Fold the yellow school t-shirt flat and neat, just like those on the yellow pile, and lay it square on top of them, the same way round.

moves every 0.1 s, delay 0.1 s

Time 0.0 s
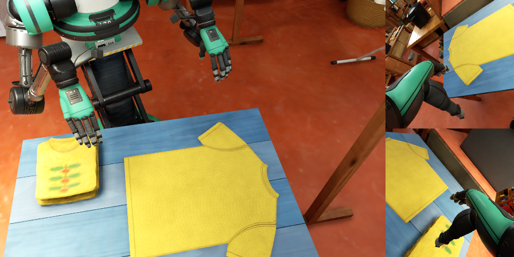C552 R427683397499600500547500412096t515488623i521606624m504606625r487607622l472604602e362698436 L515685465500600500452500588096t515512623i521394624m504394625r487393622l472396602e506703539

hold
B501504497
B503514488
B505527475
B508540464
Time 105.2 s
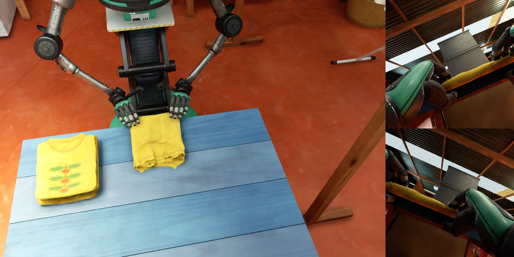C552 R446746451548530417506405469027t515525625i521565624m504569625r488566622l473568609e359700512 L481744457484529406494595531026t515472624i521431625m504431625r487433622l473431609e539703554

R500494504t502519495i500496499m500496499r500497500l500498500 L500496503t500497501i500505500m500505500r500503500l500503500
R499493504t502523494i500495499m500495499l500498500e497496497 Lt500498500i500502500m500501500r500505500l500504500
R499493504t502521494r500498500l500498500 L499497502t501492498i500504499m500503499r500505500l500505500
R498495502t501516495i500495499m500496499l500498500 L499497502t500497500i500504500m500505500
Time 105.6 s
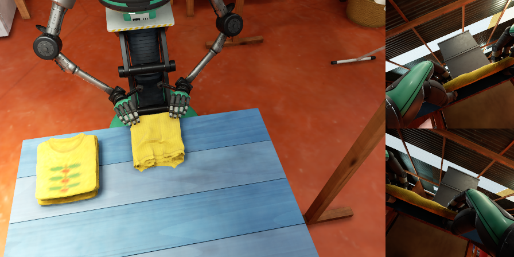C552 R446744452548529417505405470010t516538622i521562624m504565624r488563622l473566609e359700512 L481742458484529406494595530020t515470624i521435625m504435626r487437622l473435609e540703555

R500498500t500505499r500498500l500498500 L500497501t500498500r500504500l500504500
R500498500t500505499m500497500l500498500 L501497500t499500501i500503500m500505500r500504500l500504500
R500497500t500506499r500498500 L500497500t499497500i500505500m500506499r500506500l500505500
R500496501t500507498i499495499m500496500r500498500l500498500 L500497500i500505500m500506499r500506500l500505500
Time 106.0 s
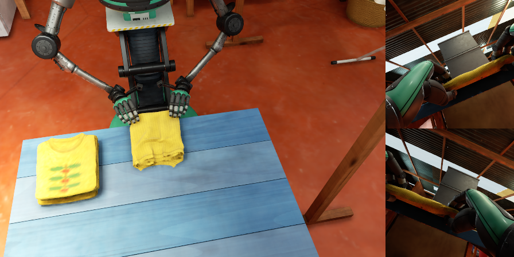C552 R446743452548529417506405469006t516541621i521561624m504563624r488561622l473563609e358699511 L481741458484529406494595531013t515467624i521439625m504440626r487442622l472440609e540702555

R500497500t500508497i499494499m500496499 L500497500t500496500m500505500r500506500l500506500
Rt500508497i499492498m500495499r500498500l500498500 Lt500495500i500506500m500505500r500506500l500506500
Rt501509497r500498500l500498500 Li500506500m500506500r500506500l500506500
Rt501510496i500492497 Lt500494499i500507499m500507499l500505500
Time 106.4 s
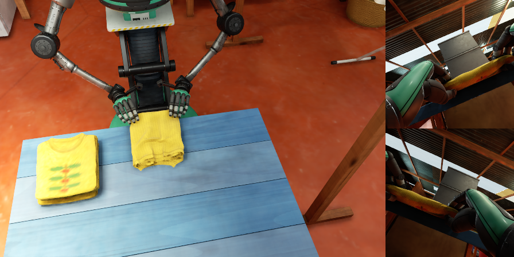C552 R446742452548529417506405469005t516542622i520561625m504561625r488559622l472561609e357698511 L481740458484529406494595530006t515466625i521444626m504445627r487450622l472448610e541702555

Rt501511496i500491498m500495499r500498500l500498500 Lt500497499i500508498m500508498
Li500508498m501508498
Rm500495498 Lt500489497i499506498m501505497
Rt501512495i500490497r500499500l500499500 Lt501480494i499509497m501506497
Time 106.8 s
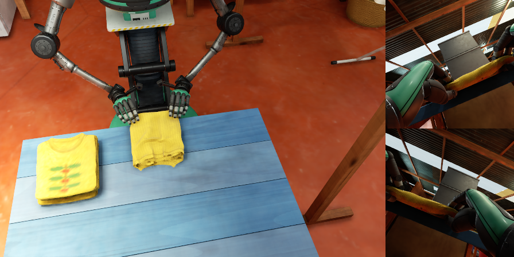C552 R446742452548529417506405469004t517541622i521561625m504561625r488557622l472559609e357698511 L481740458484529406494595530005t515468626i522448626m504448627r487452622l472451610e541702555

Rm501495498l500499500 Lt502472490i498512495m501508495
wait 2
Rt500513495
Rr500499500
R500499500 L500499500
R500496500501500500500 L500497500501500500500
